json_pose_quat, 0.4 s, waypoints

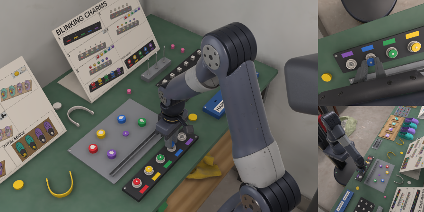R 436 -116 847, -1 1 -100, 0 100 1, 20. Base. Camera -52 570 1874, 43 -55 -71, -79 -62 0
{"arm": {"position": [0.436, -0.116, 0.847], "rotation": [0.005, -0.002, -1.000, -0.003], "gripper": 0.020}, "base": [0.000, 0.000, 0.000]}

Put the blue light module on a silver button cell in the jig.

{"arm": {"position": [0.435, -0.117, 0.838], "gripper": 0.030}}
